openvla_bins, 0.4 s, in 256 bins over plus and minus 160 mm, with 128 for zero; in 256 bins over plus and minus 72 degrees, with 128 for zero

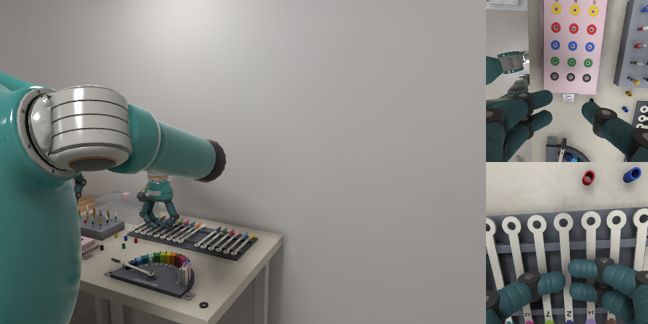R -243 195 1137, 0 98 21, -91 -9 41, 2, tips 0 -10 130, 12 9 131, -12 9 130. L -443 103 966, -2 97 24, 42 -21 88, 29, tips 0 24 146, 12 -22 147, -12 -22 147. Base. Camera 474, 1 -97 -23

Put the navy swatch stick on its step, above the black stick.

128 120 126 128 128 128 0 128 128 128 128 127 128 128 128 128 128 128 128 128 128 128 59 128 128 128 128 128 128 128 128 128 128 128 128
